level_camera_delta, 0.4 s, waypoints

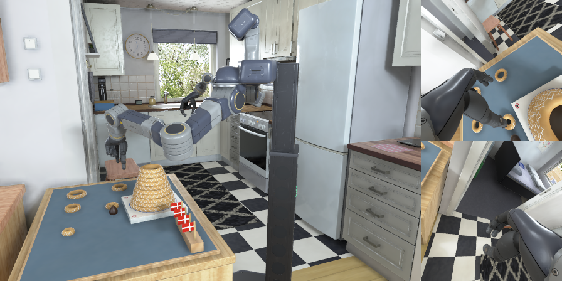R -133 257 1805, -1 100 0, -100 -1 8, 23, tips 15 28 124, 24 66 125, 6 65 125, -10 40 66, -22 39 60. L -360 364 1193, 1 100 0, 41 -1 -91, 86, tips 15 2 126, 24 -100 126, 6 -98 125, -10 -40 65, -21 -39 59. Base. Camera 547, 0 22 97, 100 1 0

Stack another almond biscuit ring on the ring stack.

R500500500500500500499t500500500i500500500m500500500r500500499l500500500 L408550529500449500505t500504499i500500500m500498500r500500501l500500501 B500500500
